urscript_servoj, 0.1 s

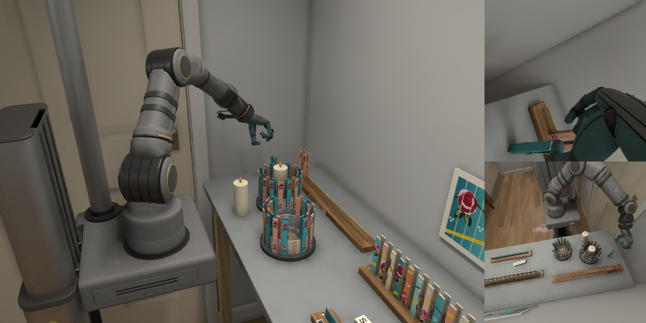R joints -64 36 -15 88 -45 40 61, 458 359 137, 15 -27 -95, 95 31 6, 16, tips 14 19 90, 14 58 91, 5 36 62. Torso joints 587. Base. Camera 38 -751 634, 27 86 -43, 95 -30 -2
servoj([-1.1209, 0.6201, -0.2564, 1.5401, -0.7841, 0.6932, 1.0682])
rq_move(205)
set_thumb([0.014, 0.019, 0.090])
set_index([0.014, 0.058, 0.091])
set_middle([0.005, 0.036, 0.062])
set_torso([0.587])
set_base([0.000, 0.000, 0.0000])

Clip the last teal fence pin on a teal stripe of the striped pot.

servoj([-1.1465, 0.7108, -0.3064, 1.4097, -0.6745, 0.8955, 1.3343])
rq_move(204)
set_base([0.000, 0.000, -0.0001])
